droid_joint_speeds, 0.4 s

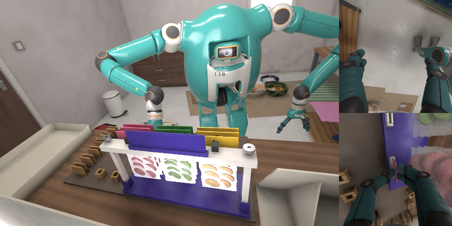R joints 49 82 -62 123 44 -64 82, 438 -359 826, 43 -13 -89, 86 -24 45, 0, tips 0 -8 145, 12 8 147, -12 8 146. L joints 26 75 -92 116 -161 42 -7, 117 364 589, 0 0 -100, -1 -100 0, 126, tips 0 75 145, 12 -74 147, -12 -74 147. Torso joints 474. Base. Camera 909 -218 1298, -85 -10 -52, -1 98 -18

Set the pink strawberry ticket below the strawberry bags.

[-0.12, -0.03, -0.01, 0.08, -0.43, -0.01, 0.21, 1.00, 0.000, -0.003, 0.002, 0.000, 0.003, 0.001, 0.000, 0.002, 0.003, 0.00, 0.00, 0.00, 0.00, 0.00, 0.00, 0.00, 0.00, 0.000, 0.000, 0.000, 0.000, 0.000, 0.000, 0.000, 0.000, 0.000, 0.000, 0.000, 0.000, 0.000]
